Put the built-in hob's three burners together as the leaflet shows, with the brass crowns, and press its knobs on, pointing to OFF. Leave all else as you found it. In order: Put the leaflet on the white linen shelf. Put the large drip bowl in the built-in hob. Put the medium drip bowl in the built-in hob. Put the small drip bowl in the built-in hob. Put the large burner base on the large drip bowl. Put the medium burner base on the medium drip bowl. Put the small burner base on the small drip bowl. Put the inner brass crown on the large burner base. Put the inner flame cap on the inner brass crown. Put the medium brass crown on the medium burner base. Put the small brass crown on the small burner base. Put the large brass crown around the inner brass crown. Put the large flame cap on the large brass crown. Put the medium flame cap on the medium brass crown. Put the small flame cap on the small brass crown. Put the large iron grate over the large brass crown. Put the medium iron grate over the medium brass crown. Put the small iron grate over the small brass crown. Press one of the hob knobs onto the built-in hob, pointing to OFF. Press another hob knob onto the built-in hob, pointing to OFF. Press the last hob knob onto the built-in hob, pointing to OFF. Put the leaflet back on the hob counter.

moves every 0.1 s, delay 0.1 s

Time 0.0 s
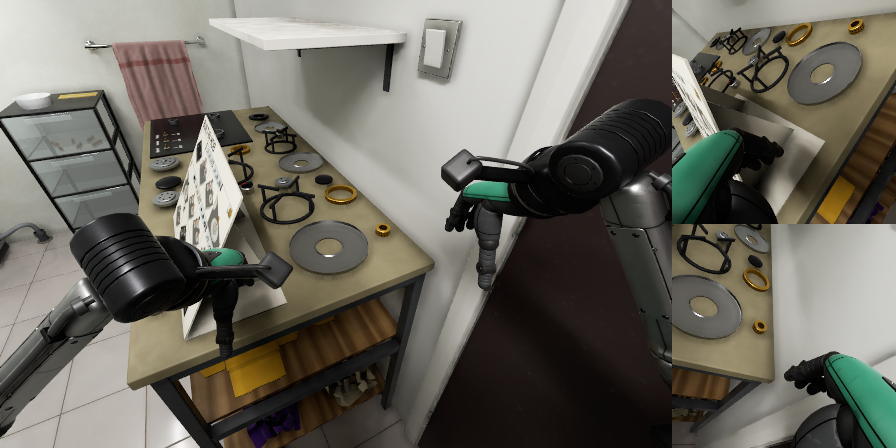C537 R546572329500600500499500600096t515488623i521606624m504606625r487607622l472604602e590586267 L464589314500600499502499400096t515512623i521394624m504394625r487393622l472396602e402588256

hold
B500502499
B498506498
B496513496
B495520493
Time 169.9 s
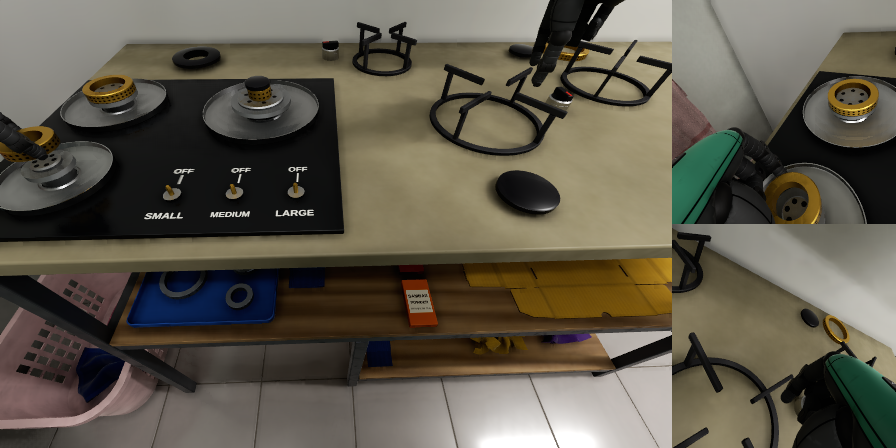C550 R574547364501600501535499594033t515513625i515580626m506544574r490540566l479539560e607518267 L405557326521595524578499437034t515487624i515422625m506456563r490457556l478459551e371529225

L500513500
L500506500
hold
hold
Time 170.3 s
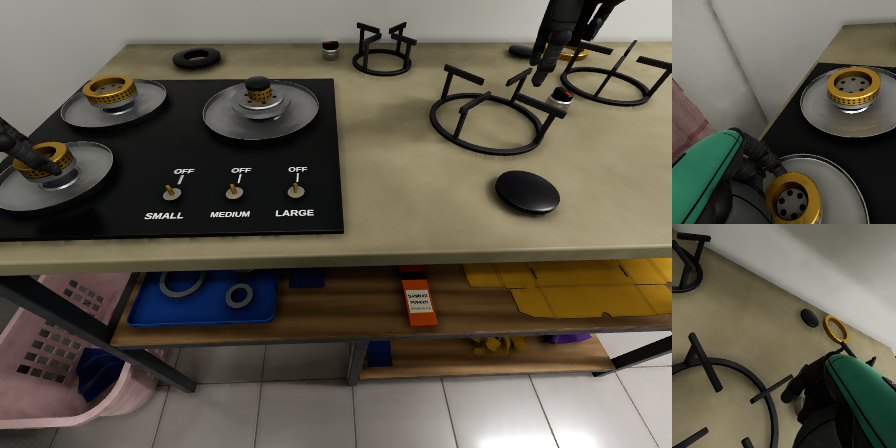C550 R574547364501600501535499594033t515513625i515580626m506544574r490540566l479539560e606518267 L405561326521594525578499437034t515488624i515422625m506456563r490457556l478459551e371530225

Lt501483498i501517497
Lt500494500i500506500
L500500500t500501500i500499500
Lt500501500i500499500
Lt500501500i500498500
L500498500t500502500i500498500
L501487501t500505500i500494500m500500502r500501501l500501501
L501476504500499500500t500497500i500503500m500501511r500503510l501502509
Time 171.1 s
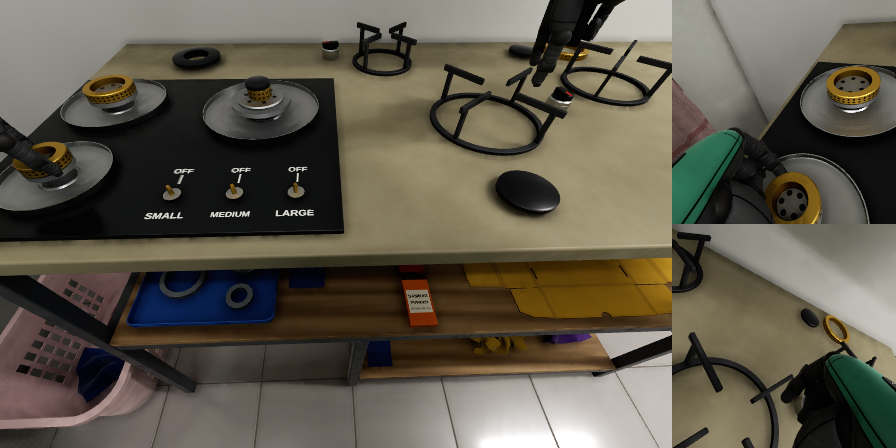C550 R574547364501600501535499594033t515513625i515580626m506544574r490540566l479539560e607518267 L405559326522595524578498437040t515492624i515417626m506456563r490457556l478459551e371530225

L503470517501496500500t500489500i500510500m500501511
L505471532500493500500t500487500
L508482544500490501500t500489500i500505500l500500502e517499554
L509493551500489501500t500501500i500502500e523499555
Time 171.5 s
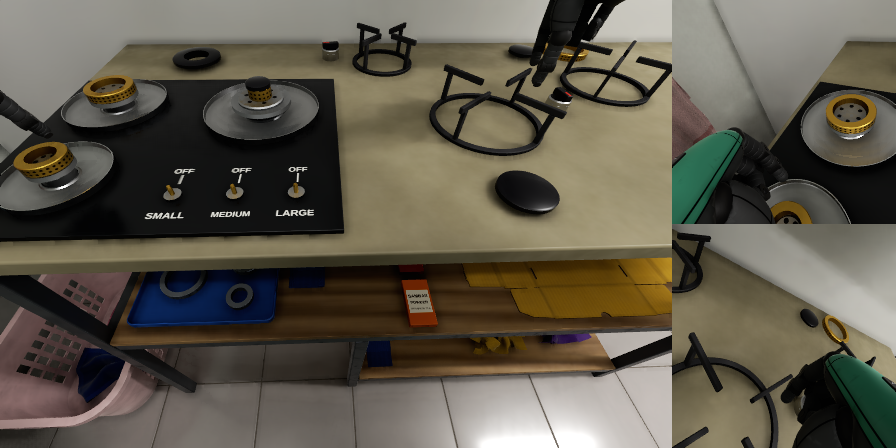C550 R574547364501600501535499594033t515513625i515580626m506544574r490540566l479539560e607518267 L406548336520594526582498443025t515482624i515426626m506457574r490460565l479461559e375530243

L509498553501488501500t500495499i501510498m500500499r500500499l500500499e528500554
L509500554501488500500t500499500i500503500m500499500r500500501l501500500e533500551
L508500554501488501500t500496500i500502500l500500501e537497547
L508499554501488501500t500496500i500503500r500500501l500500501e543493545
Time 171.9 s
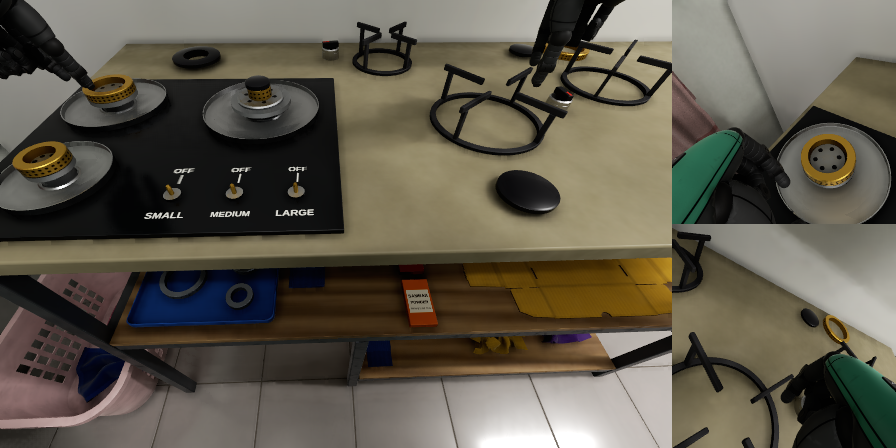C550 R574547364501600501535499594033t515513625i515580626m506544574r490540566l479539560e607518267 L410548359515595529591498458019t515478624i515431625m506456574r490460566l479461559e389529265

L508500553502488501500t501487498i502513497m500500497r500500497l500500498e548492542
L508499551502489501500t500498500i500502500m500501500r500500499l500500499e553489538
L506499541502491501500t499503501i499495501r500500501
L504499529502494501500t499506501m500500502r500500502l500500501
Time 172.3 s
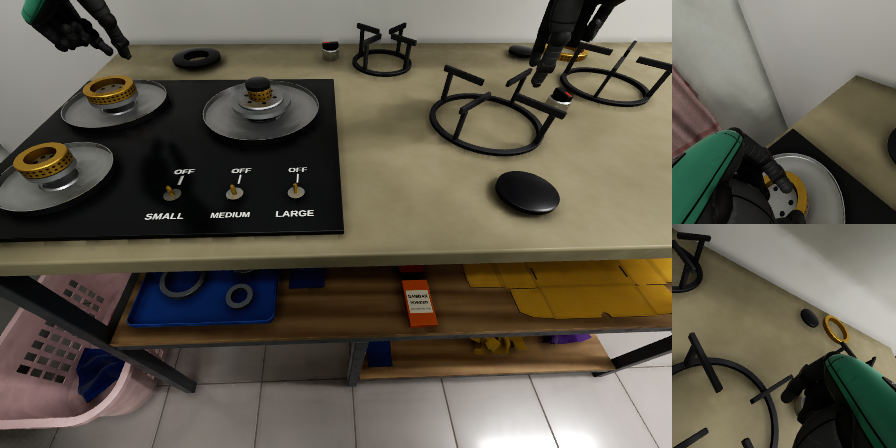C550 R574547364501600501535499594033t515513625i515580626m506544574r490540566l479539560e606518267 L414548381510595531596499473009t516471624i516437624m507457573r490460565l479461559e411525281

L501499515501496501500
hold
hold
L499500500
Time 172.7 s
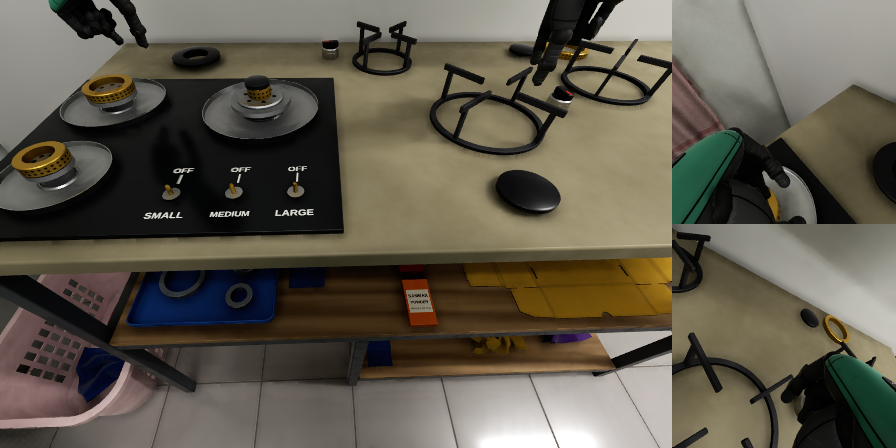C550 R574547364501600501535499594033t515513625i515580626m506544574r490540566l479539560e606518267 L414547386507595531597500477017t515476624i515431626m507456574r490460566l478461559e418523284

hold
B500498500
B501493500
B502488500
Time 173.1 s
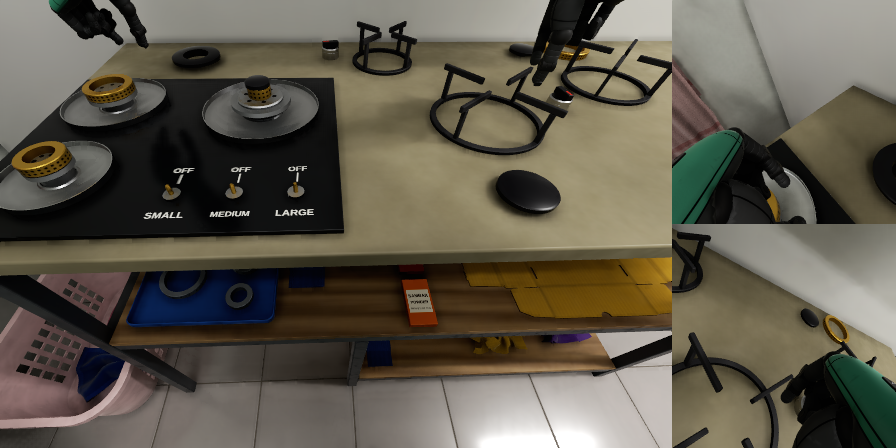C550 R574547364501600501535499594033t515513625i515580626m506544574r490540566l479539560e607518267 L414548386507595532597500477017t515476624i515431626m507456574r490460566l478461559e418523284

B503482500
B504477500
B505473500
B505469500
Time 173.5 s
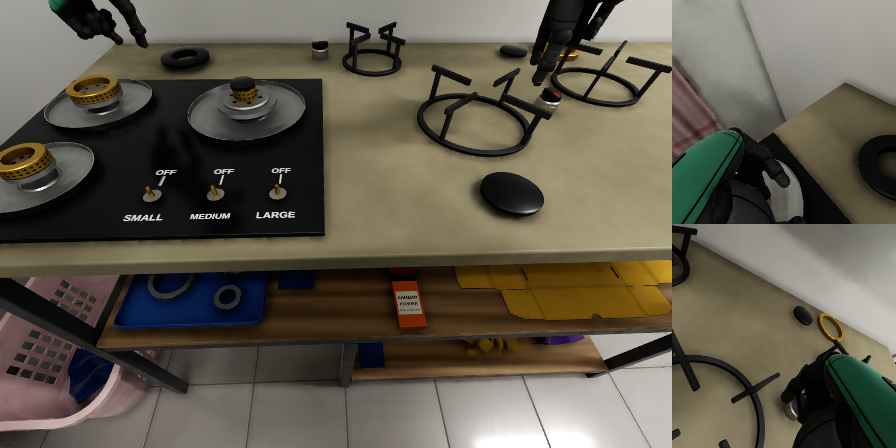C550 R574547364501600501535499594033t515513625i515580626m506544574r490540566l479539560e608518268 L414548386507594532597500477017t515476624i515431626m507456574r490460566l478461559e419523284

B506464500
B506459500
B507455500
B508451499
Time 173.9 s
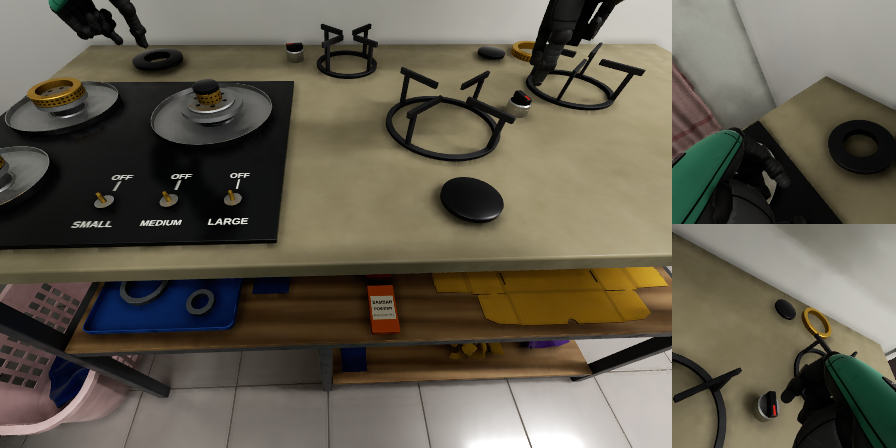C550 R574547364501600501535499594033t515513625i515580626m506544574r490540566l479539560e609518268 L414548386507594532597500477017t515476624i515431626m507456574r490460566l478461559e420523284

B509448499
B509444500
B509441500
B510438500
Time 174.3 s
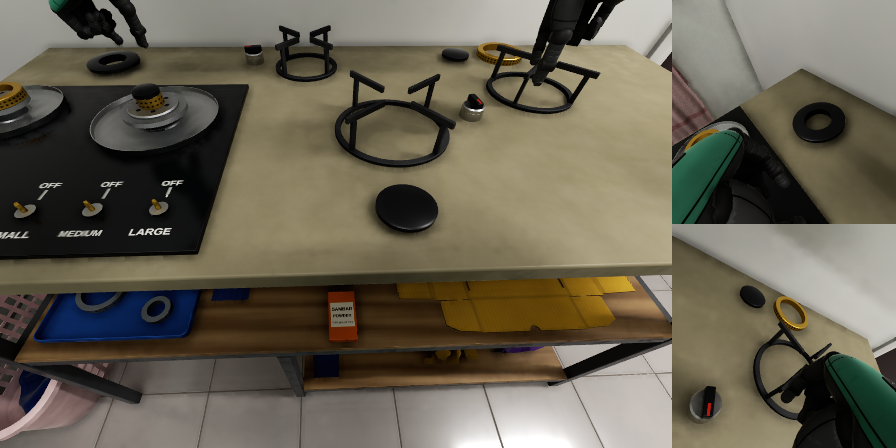C550 R574547364501600501535499594033t515513625i515580626m506544574r490540566l479539560e610518268 L414548386507595532597500477017t515476624i515431626m507456574r490460566l478461559e421523284

B511435499
B511432500
B511431500
B511429500
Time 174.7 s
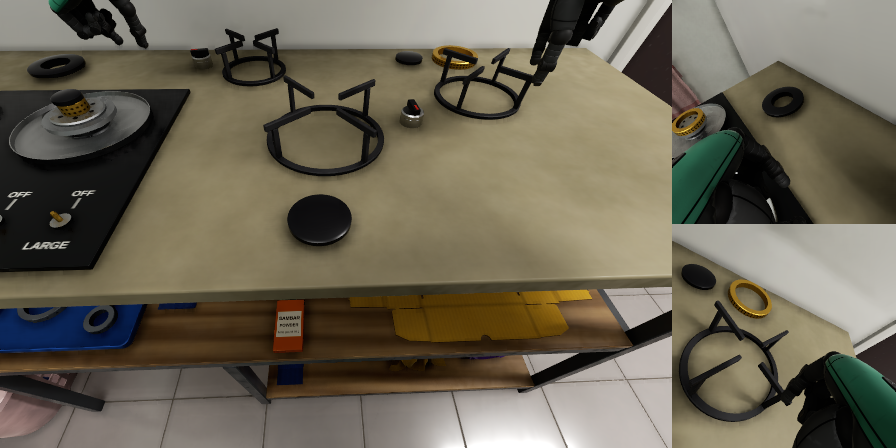C550 R574547364501600500535499594033t515513625i515580626m506544574r490540566l479539560e610518268 L414548386507595532597500477017t515476624i515431626m507456574r490460566l478461559e421523284

B512428499
B512426499
B512426499
B512425500
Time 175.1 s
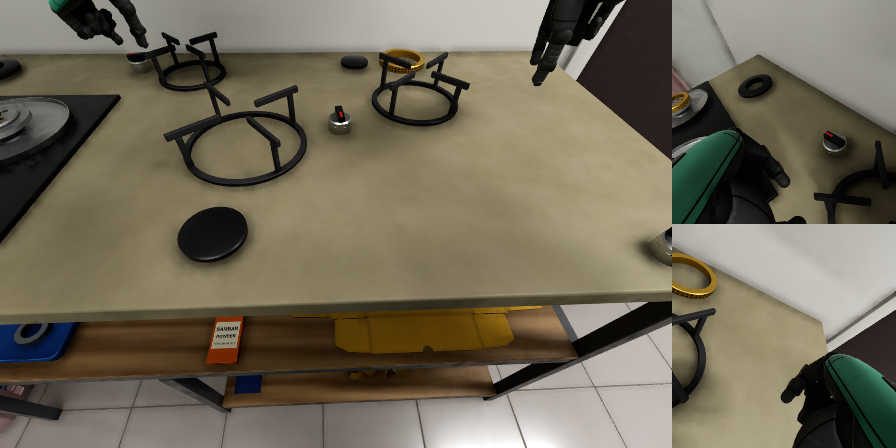C550 R574547364501600501535499594033t515513625i515580626m506544574r490540566l479539560e611518268 L414548386507595532597500477017t515476624i515431626m507456574r490460566l478461559e422523284

B512426500
B512426500
B512427499
B512427500
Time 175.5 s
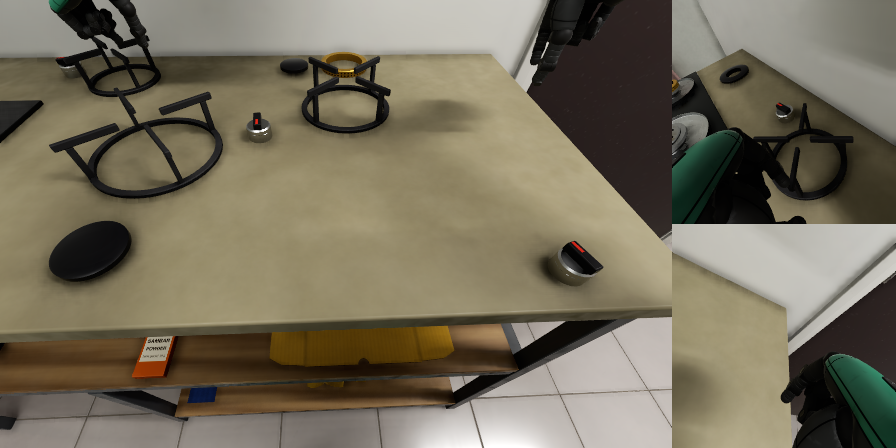C550 R574547364501600501535499594033t515513625i515580626m506544574r490540566l479539560e610518268 L414548386507594532597500477017t515476624i515431626m507456574r490460566l478461559e422523284

B512429500
B511430500
B511433499
B510435499
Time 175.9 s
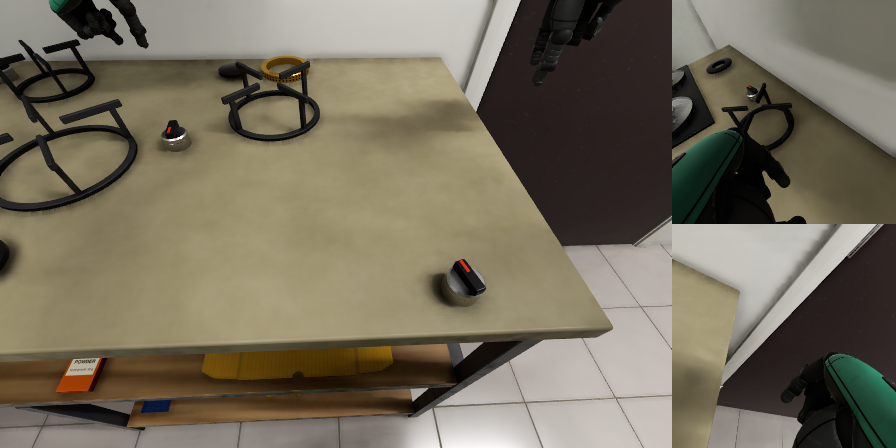C550 R574547364501600500535499594033t515513625i515580626m506544574r490540566l479539560e610518268 L414548386507595532597500477017t515476624i515431626m507456574r490460566l478461559e421523284

B510438499
B510440500
B509444500
B508448500
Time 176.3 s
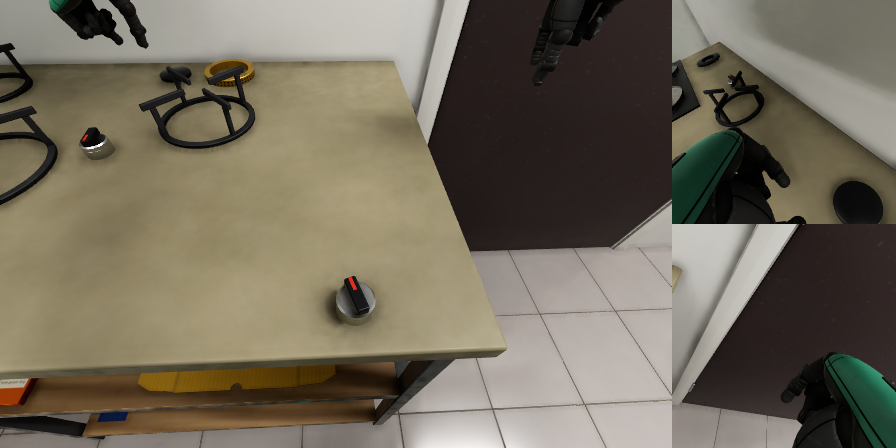C550 R574547364501600501535499594033t515513625i515580626m506544574r490540566l479539560e609518268 L414548386507595532597500477017t515476624i515431626m507456574r490460566l478461559e420523284

B508451500
B508455500
B507459500
B506464499
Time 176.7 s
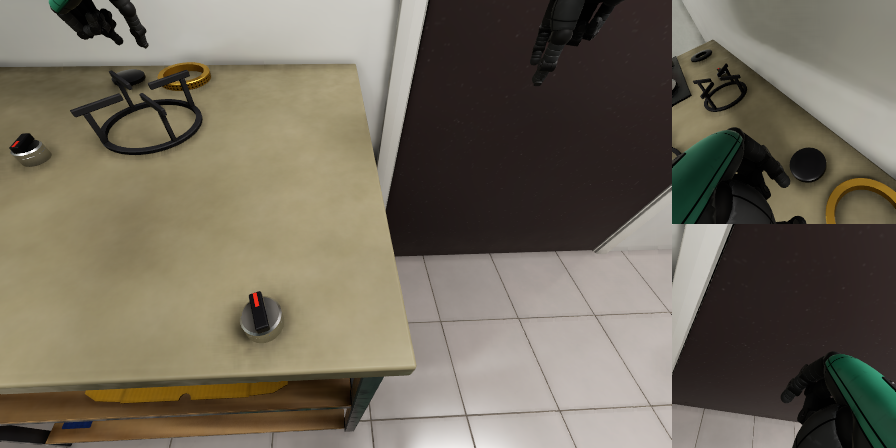C550 R574547364501600501535499594033t515513625i515580626m506544574r490540566l479539560e608518268 L414548386507595532597500477017t515476624i515431626m507456574r490460566l478461559e419523284

B505468500
B504473500
B503478500
B503483499
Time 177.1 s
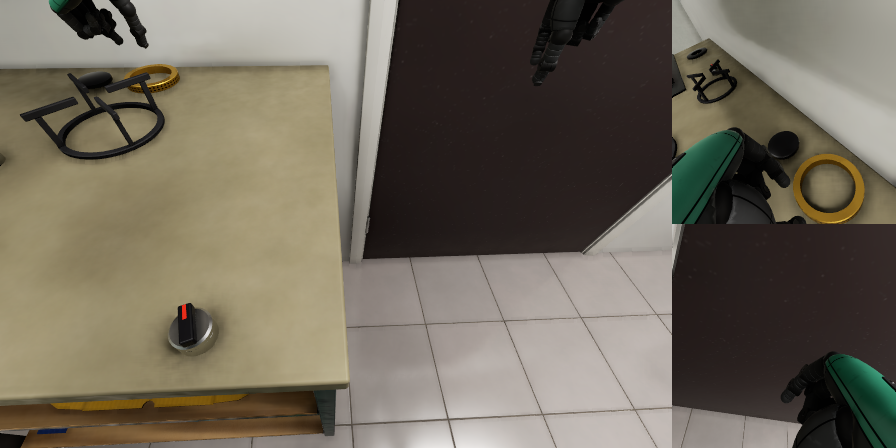C550 R574547364501600501535499594033t515513625i515580626m506544574r490540566l479539560e607518267 L414548386507595532597500477017t515476624i515431626m507456574r490460566l478461559e418523284

B502488500
B501493500
hold
hold
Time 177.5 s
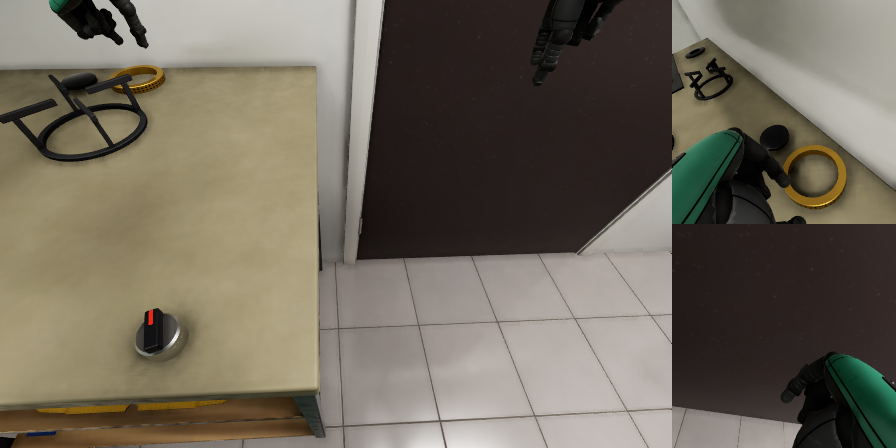C550 R574547364501600500535499594033t515513625i515580626m506544574r490540566l479539560e606518267 L414548386507595532597500477017t515476624i515431626m507456574r490460566l478461559e417523283

hold
hold
hold
hold
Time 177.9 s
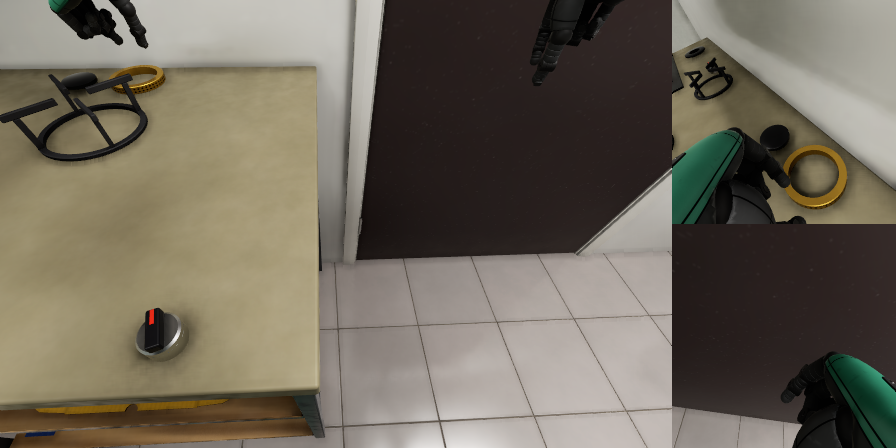C550 R574547364501600501535499594033t515513625i515580626m506544574r490540566l479539560e606518267 L414548386507595532597500477017t515476624i515431626m507456574r490460566l478461559e418523283

Le499494499
Le498489498
Le498487498
Le498487497
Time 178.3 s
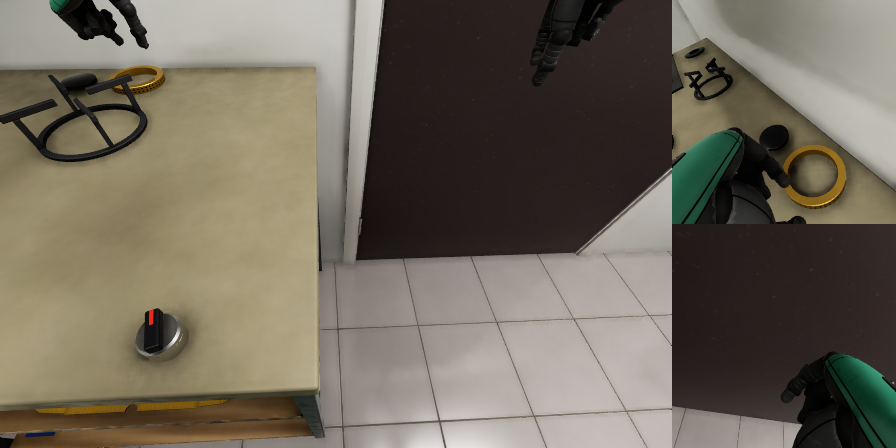C550 R574547364501600501535499594033t515513625i515580626m506544574r490540566l479539560e606518267 L414548386507595532597500477017t515476624i515431626m507456574r490460566l478461559e417520283

Le499487497
L500498500e501487497
Le502489498
L500499499
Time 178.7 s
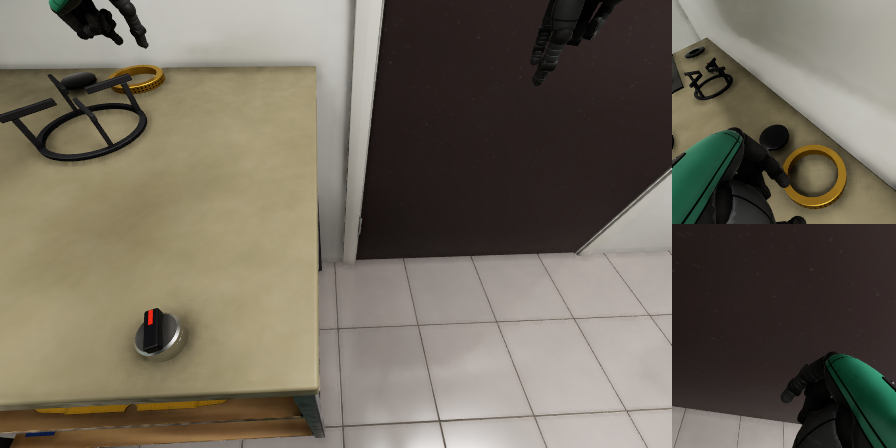C550 R574547364501600501535499594033t515513625i515580626m506544574r490540566l479539560e606518267 L414548386507595532597500477017t515476624i515431626m507456574r490460566l478461559e417514282

hold
hold
hold
R499499498 L500499499
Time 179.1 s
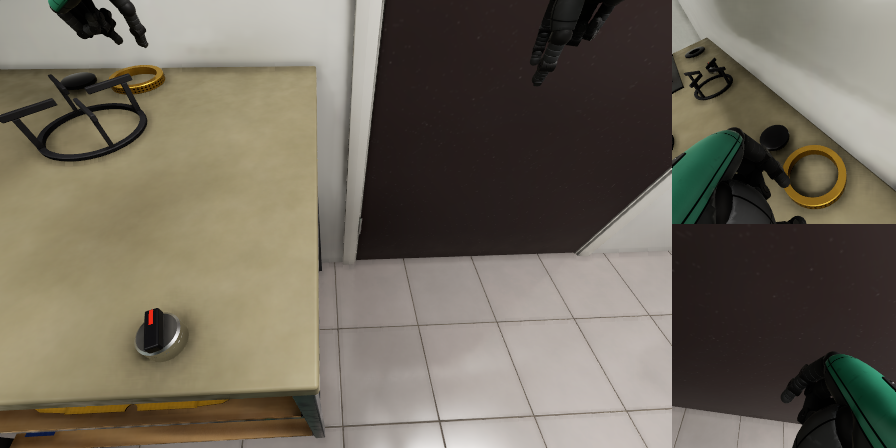C550 R574547364501600501535499594033t515513625i515580626m506544574r490540566l479539560e606518267 L414548386507595532597500477017t515476624i515431626m507456574r490460566l478461559e417514282

R494498490500499500500 L503499493499504500500
R487497480500497500500 L506498486498508500500
R480494468500495500500 L508497477497512501500
R475493460500494500500 L511496471496515501500
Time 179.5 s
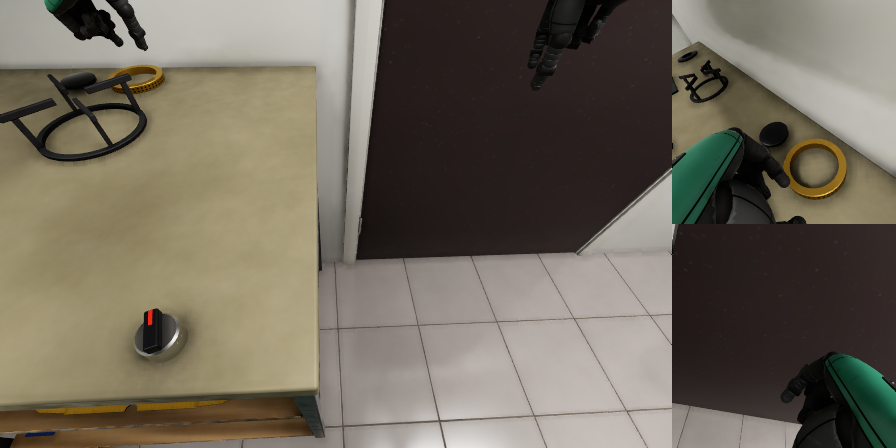C550 R569546356501600501531499595033t515513625i515580626m506544574r490540566l479539560e609518264 L417547381509595528594500467017t515476624i515431626m507456574r490460566l478461559e409513277

R472494456500493500500 L513497468495516501500
R471494455499493500500e509496487 L514498468495517502500
R472494456499493499500 L514497468495518502500
R473494459499493499500 L514497468495518502500
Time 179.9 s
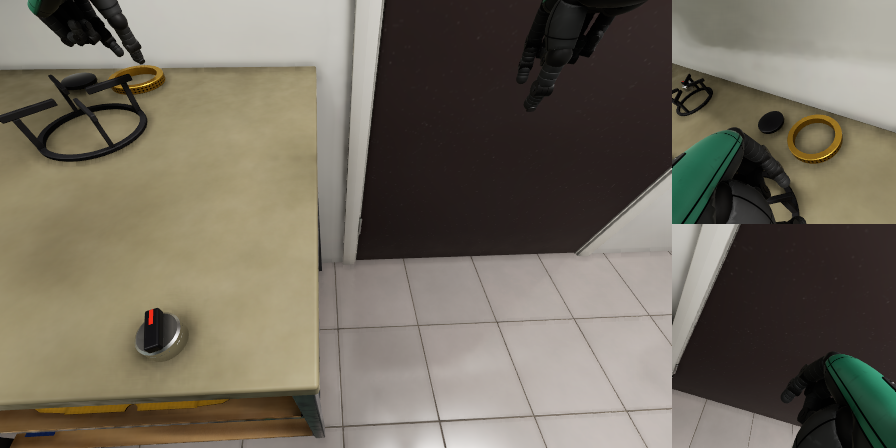C550 R557543338501600501521498598033t515513625i515580626m506544574r490540566l479539560e614517258 L422546367513597519583500445017t515476624i515431626m507456574r490460566l478461559e396513269

R478496466499495500500 L514497468495517503500e481498481
R485497476499497501500 L514497468495517503500e483497481
R492498487499498500500 L515497468495518503500
L515496468496518503500
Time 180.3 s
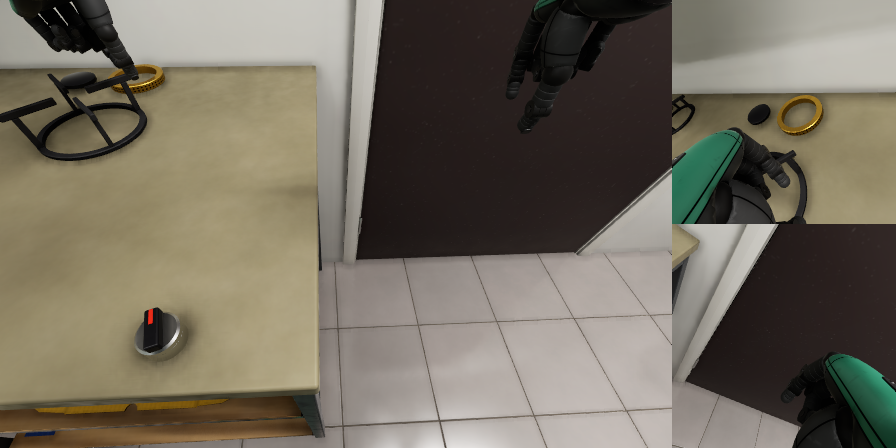C550 R550542327501600501516499599033t515513625i515580626m506544574r490540566l479539560e615517257 L428545352512599510566500425017t515476624i515431626m507456574r490460566l478461559e388513260

L514498468496517504500
L514498468497517504500
L515497468497517504500
L515497467497517504500
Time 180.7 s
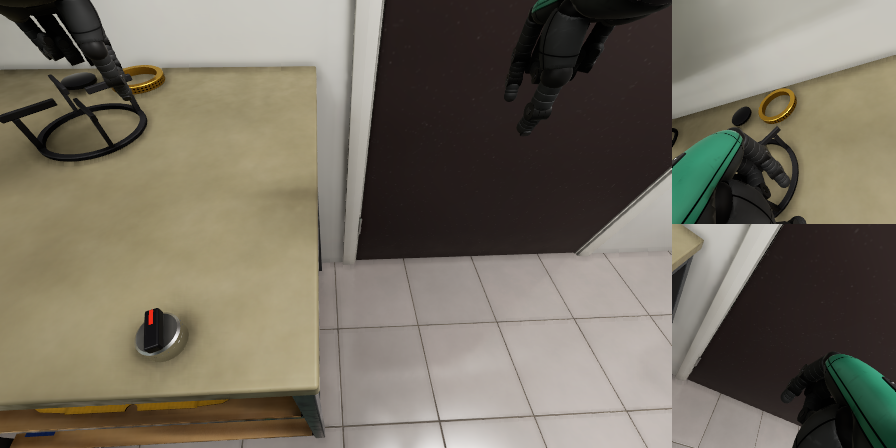C550 R549542327501600501516499599033t515513625i515580626m506544574r490540566l479539560e615517257 L434544338507600503545500411017t515476624i515431626m507456574r490460566l478461559e383514254

L514497468497517504500e491499484
L513497470498516504500
L511498476498513504500
L508498483498509503500
